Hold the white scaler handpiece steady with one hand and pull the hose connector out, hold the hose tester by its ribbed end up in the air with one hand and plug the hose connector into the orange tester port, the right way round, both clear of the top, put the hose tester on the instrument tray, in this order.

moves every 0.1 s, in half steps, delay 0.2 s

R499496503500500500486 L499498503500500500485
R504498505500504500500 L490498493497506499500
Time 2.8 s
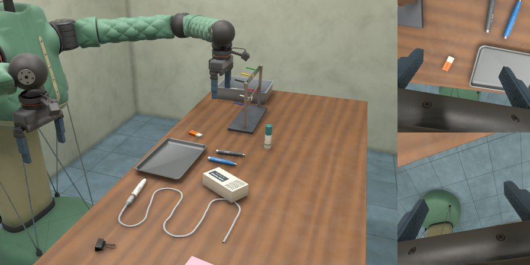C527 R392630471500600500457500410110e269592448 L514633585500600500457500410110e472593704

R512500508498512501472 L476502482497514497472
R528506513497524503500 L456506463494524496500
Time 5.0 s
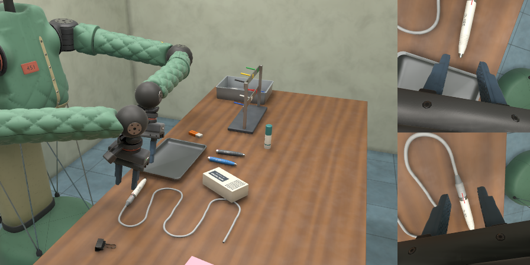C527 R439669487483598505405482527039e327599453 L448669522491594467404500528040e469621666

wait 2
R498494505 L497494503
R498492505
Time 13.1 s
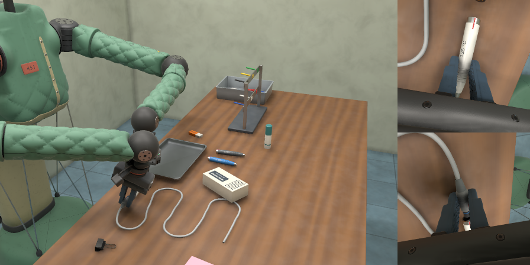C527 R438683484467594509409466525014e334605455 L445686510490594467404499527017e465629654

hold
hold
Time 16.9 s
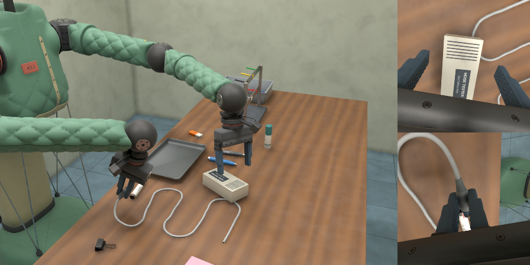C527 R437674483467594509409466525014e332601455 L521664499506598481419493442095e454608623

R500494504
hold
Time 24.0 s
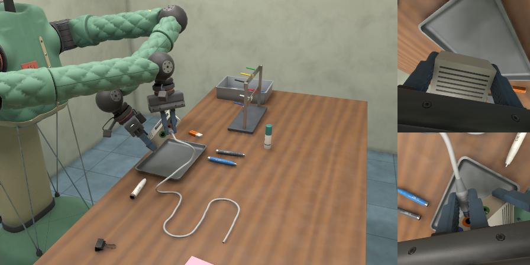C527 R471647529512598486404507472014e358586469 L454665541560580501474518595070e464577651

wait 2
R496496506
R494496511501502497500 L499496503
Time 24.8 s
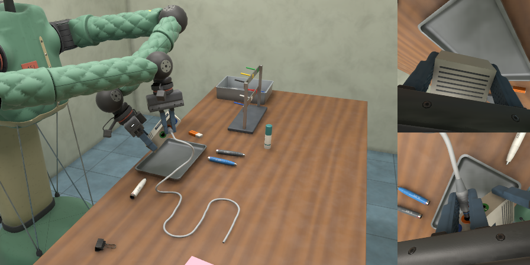C527 R470647531513598486404509473014e358586468 L454665541560580501474518595070e464577651

R496500515 L499496498502502499500
R494500516 L499494498
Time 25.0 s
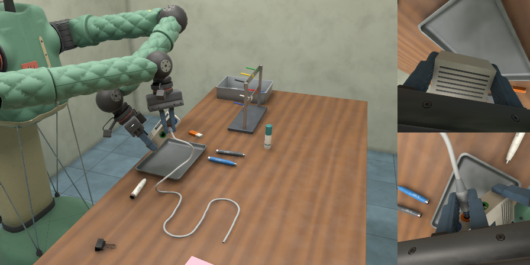C527 R470647532513598486404509472014e358586469 L454665541560580501474518595070e464577651

R495498513
hold
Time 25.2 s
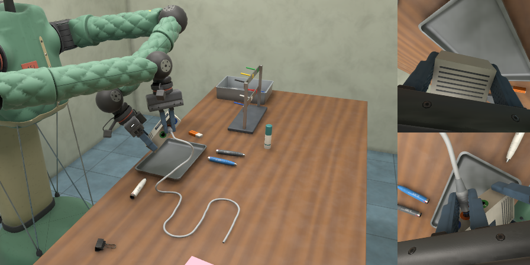C527 R470647533513598486404509473014e358586469 L454665541560580501473518595070e464577651

hold
hold
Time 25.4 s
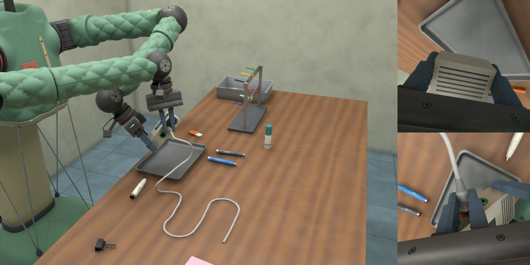C527 R470647533514598486404509473014e358586469 L454665541560580502473519594070e464577650

hold
R496498511503498501500 L500494496504506500500
R494498516 L501494493504508500500
R494500520 L501494493504508500500
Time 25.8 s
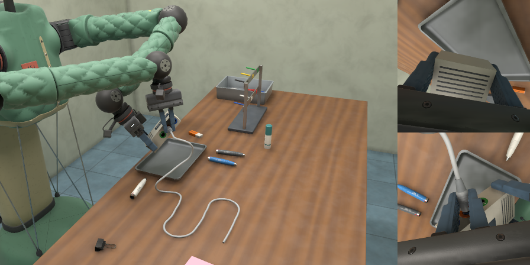C527 R470647533514598486404509473014e359586469 L454665541560580502473519594070e464577651

R493500523 L503494492506510499500
R493500523
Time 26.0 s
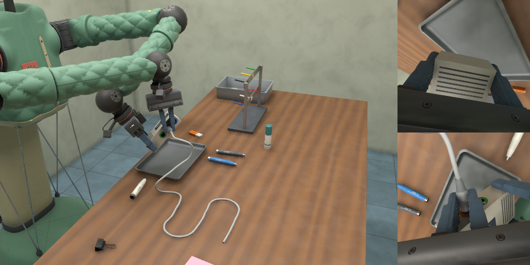C527 R469647534514598486404510473014e358586469 L454665541560580502473518594070e464577650

R493500519505498502500 L503492492507512501500
R493500519
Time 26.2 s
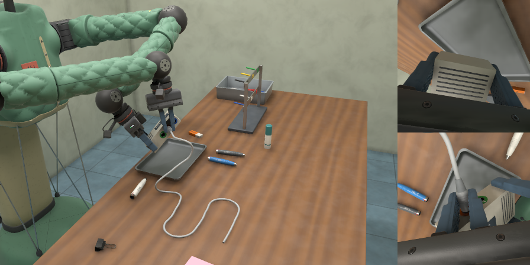C527 R469647534514598485404510472014e359586469 L454665540560580502473518594070e464577650

hold
R492500512503500503500 L501494497504508500500
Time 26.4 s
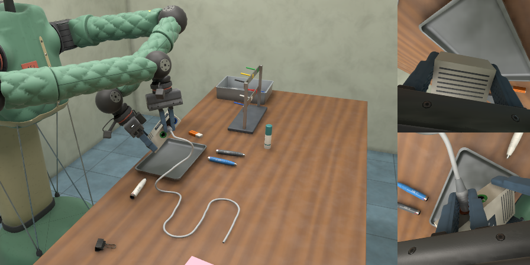C527 R469647535514598485404510472014e359586469 L454665540560580502473518595070e464577650

R494498507503500501500 L501494502502504499500
R496498502501500502500 L500494504500500500500
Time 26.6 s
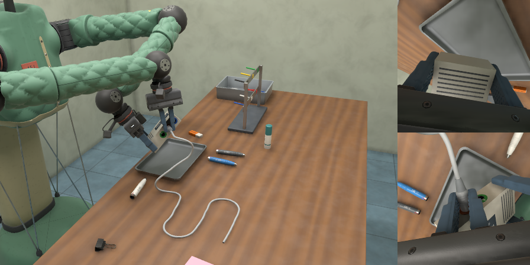C527 R469647535514598485404510472014e359586469 L454665540560580502474518595070e464577650

R498498496 L499496507498498501500
hold
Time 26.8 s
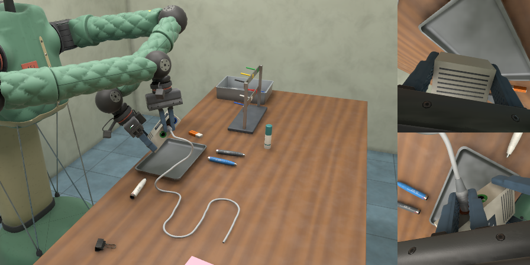C527 R469647535514598486404510472014e359586469 L454665541561580502474518595070e464577650

R500496496 L499496507497496499500
hold
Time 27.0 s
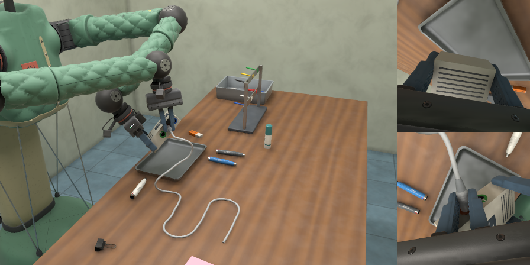C527 R469647535513598486404509472014e359587469 L454665541560580501474518595070e464577651

hold
R497496499 L500498504498498501500
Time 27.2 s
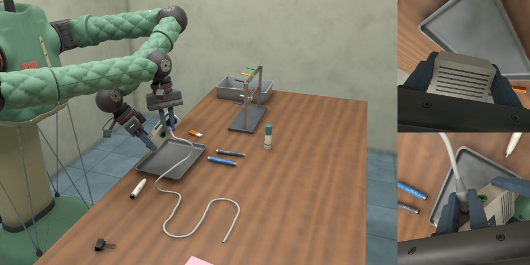C527 R469647535513598487404509472014e359587469 L454665541560580501474518595070e464577651

R498496501499500498512 L499498503
L499496503500498500500
R498496501
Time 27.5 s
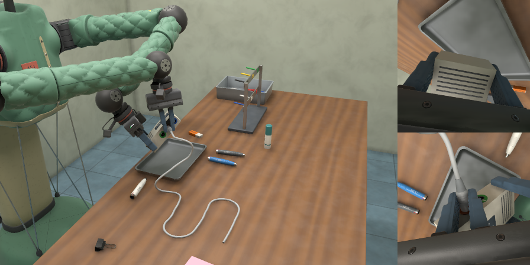C527 R469647535513598486404509472014e359587469 L454665541560580501474518595070e464577651

L499496503500500500500
L499496503
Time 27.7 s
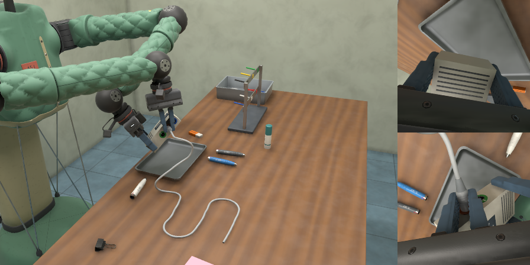C527 R469647535514598486404509472018e359587469 L454665541560580502473518595070e464577651

hold
hold
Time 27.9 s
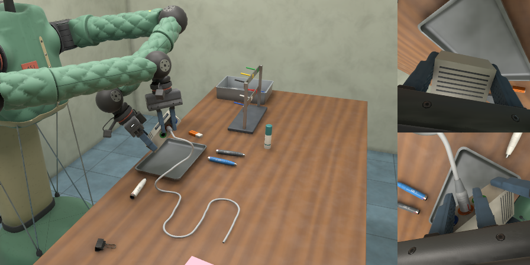C527 R469647535514598486404509472026e359587469 L454665541560580502473518595070e464578651

R497490503
R498482505
R496468506 L499496503497496503500
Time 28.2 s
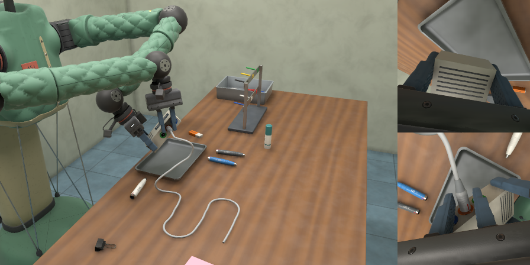C527 R469647535514598486404509472026e359587469 L454665541560580502473518595070e464578651

R493456510 L499496503495492509500
R493438510 L499498503492486517500
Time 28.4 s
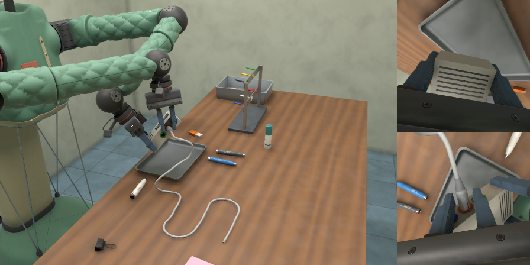C527 R469646535514598486404509472026e359586469 L454665541560580502473518595070e464578651

R493426510 L499500503489480525500
R493416510e504464509 L502502504487476530500
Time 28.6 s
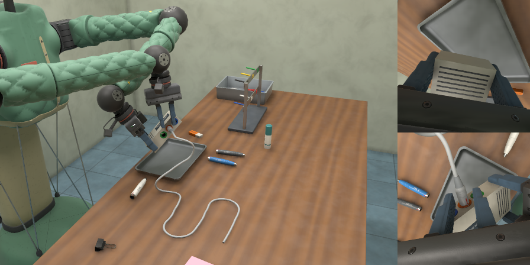C527 R468641535514598486404509472026e358584469 L454665541557582502470519594070e465579652

R493412510 L503504501486474531500
R493408508 L506504499486474531500
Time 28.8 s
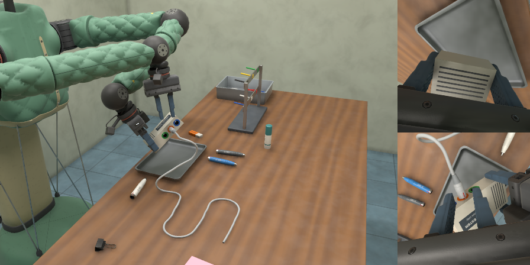C527 R468634536514598486404510472026e358581470 L454666541549587503461519590070e466582655

R494408505 L508506498486476531500
R496410506 L510506498486476531500e509550524
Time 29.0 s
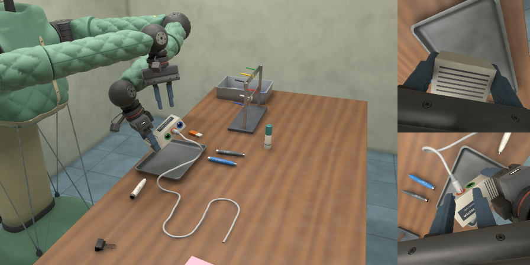C527 R467625537514598486404510472026e358575470 L455666541538593502450518585070e468587658

R494408507e512486512 L508508498486474531500e508550523
R494408507e511464519 L507510497487474530500e506554522
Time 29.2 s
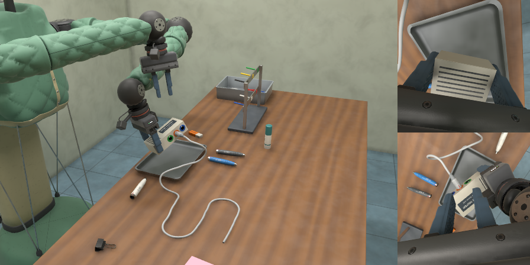C527 R467615537514598486404510472026e357571471 L456667540526597500441516579070e469592662

R494410507e507454521 L507512497487474530500e505558520
R495412509 L504516498488478527500e503558521
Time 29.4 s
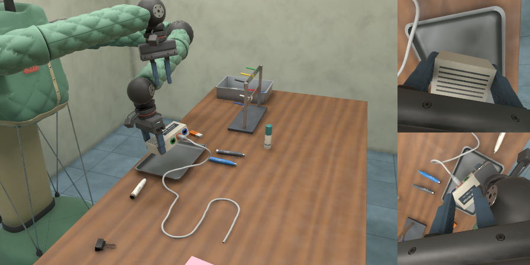C527 R466605538514598486404510472026e357568472 L457669540514599497431512572070e470596665

R496420506 L504520498489480523500e501554517
R497440503 L502518499492486517500e500540509
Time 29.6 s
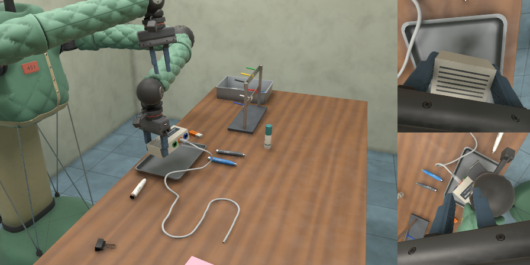C527 R466596538514598486404509472026e356562474 L457671539503600493423507564070e471602668

R497458503 L503516501495492509500
R497478503
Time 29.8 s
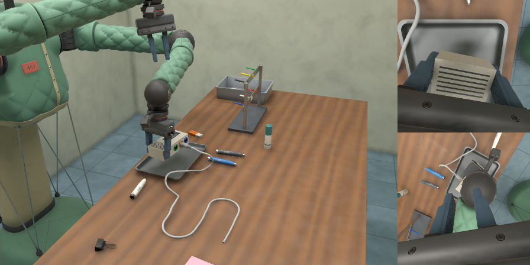C527 R466587538514598486404509472026e356558475 L458673539494599488418502558070e471607671

L499498503500500500500
hold
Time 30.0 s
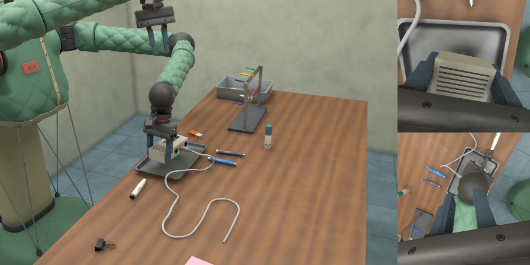C527 R465583538514598486404509472026e356556476 L458676538491599486416500555070e471609672

L499496503
hold
